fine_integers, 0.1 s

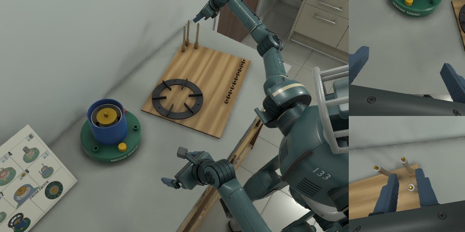R 55 -882 198, 40 -47 -79, -77 -64 -1, 27. L 462 -142 260, 27 -59 -76, -91 -42 0, 110. Base. Camera 649 245 1127, -23 -54 -81, -93 37 2
5511,-88229,19824,24780,-11623,8604,2674,46189,-14234,26019,22250,-14135,8225,11000,0,0,0

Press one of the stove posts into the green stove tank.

5512,-88229,19822,24777,-11628,8606,2674,46192,-14233,26016,22249,-14133,8224,11000,7,-7,-2
